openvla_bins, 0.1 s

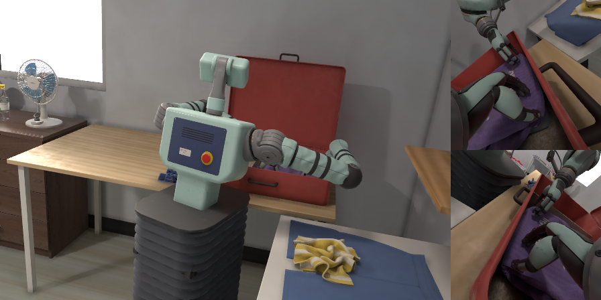R 369 158 1815, -12 98 14, -91 -17 38, 39, tips 13 14 105, 17 65 105, 4 65 105. L 188 129 1856, -12 98 14, -99 -13 4, 40, tips 13 -13 105, 17 -65 105, 4 -66 105. Base. Camera 748, 8 -95 -31

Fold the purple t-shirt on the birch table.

128 131 128 128 128 128 124 128 128 128 128 128 128 128 128 128 128 131 129 128 128 128 125 128 128 128 128 128 128 128 128 128 128 128 128
